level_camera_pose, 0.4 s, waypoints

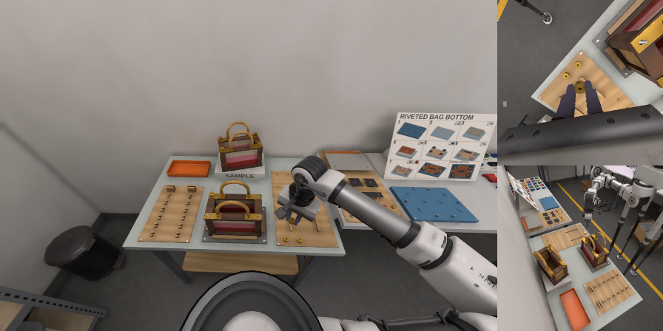R 145 524 284, 0 100 0, -82 0 57, 18. Base. Camera 665, 0 70 72, 100 0 0
R536631321500600500418500557018 B500500500

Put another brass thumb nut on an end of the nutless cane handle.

R518613322500600500401500517000
